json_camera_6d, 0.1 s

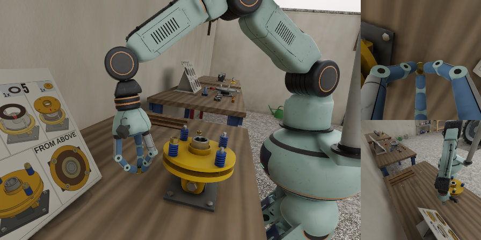R -104 117 543, 12 97 20, -87 1 49, 13, tips 0 -16 145, 12 7 143, -12 7 144. Base. Camera 1145, 11 -95 -28
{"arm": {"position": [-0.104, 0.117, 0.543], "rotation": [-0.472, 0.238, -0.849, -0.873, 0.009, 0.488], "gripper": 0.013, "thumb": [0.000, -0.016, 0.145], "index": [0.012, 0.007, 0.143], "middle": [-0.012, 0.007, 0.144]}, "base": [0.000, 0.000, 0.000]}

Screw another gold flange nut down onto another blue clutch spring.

{"arm": {"position": [-0.118, 0.101, 0.530], "rotation": [-0.274, 0.231, -0.934, -0.958, 0.024, 0.287], "gripper": 0.000, "thumb": [0.000, -0.011, 0.142], "index": [0.005, 0.003, 0.140], "middle": [-0.005, 0.003, 0.140]}, "base": [0.000, 0.000, 0.000]}
